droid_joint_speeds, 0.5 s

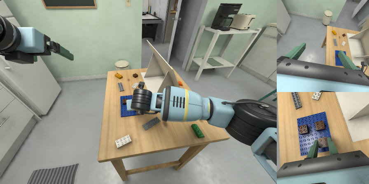R joints 111 10 -92 91 -135 75 73, 593 46 38, 55 13 -83, 24 -97 1, 30. L joints 107 55 -34 125 -122 110 55, 531 325 335, 73 11 -67, 15 -99 1, 110. Torso joints 310. Base. Camera 227 8 477, 74 7 -67, 9 -100 0

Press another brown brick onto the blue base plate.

[-0.04, -0.01, -0.02, -0.03, -0.03, -0.03, 0.01, 0.80, 0.00, 0.00, 0.00, -0.01, 0.00, -0.01, -0.01, 0.00, 0.000, 0.000, 0.000, 0.000]
